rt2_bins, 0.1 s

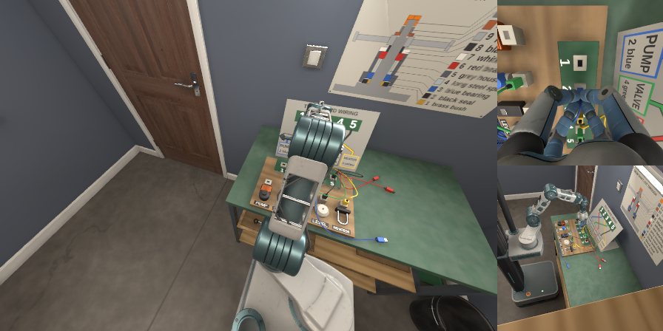R 562 133 87, 0 0 -100, 71 -70 0, 4, tips 0 -12 157, 12 0 157, 0 11 157, -13 0 158. Base. Head 20 52. Camera 10 188 707, 58 21 -79, 33 -94 0

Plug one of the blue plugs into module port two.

0 128 128 130 128 128 128 177 128 121 127 137 128 127 128 136 127 120 128 127 128 128 128 128 128
